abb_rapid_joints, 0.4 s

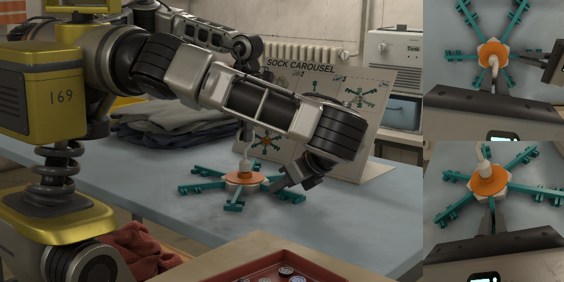R joints 53 60 -76 92 -55 56 -85, 416 -181 821, -4 77 -64, 100 5 0, 9. L joints 102 -3 -105 79 -75 77 68, 412 -88 927, 0 0 -100, -20 -98 0, 8. Torso joints 386. Base. Camera -566 -936 1269, 69 68 -26, 70 -71 0
T_ROB_R: MoveAbsJ [53.2,60.5,-75.9,92.4,-55.3,56.3,-84.7], vmax, fine, tool0;
T_ROB_R: g_MoveTo 8.6;
T_ROB_L: MoveAbsJ [101.7,-3.2,-105.2,79.2,-74.9,76.9,67.6], vmax, fine, tool0;
T_ROB_L: g_MoveTo 7.9;
Set_torso [386.5];
Set_base [0.0,0.0,0.0];

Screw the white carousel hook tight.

T_ROB_R: MoveAbsJ [53.1,60.5,-75.9,92.4,-55.3,56.3,-84.7], vmax, fine, tool0;
T_ROB_R: g_MoveTo 0.0;
T_ROB_L: MoveAbsJ [98.9,-2.5,-101.7,79.4,-78.8,79.6,15.0], vmax, fine, tool0;
T_ROB_L: g_MoveTo 0.0;
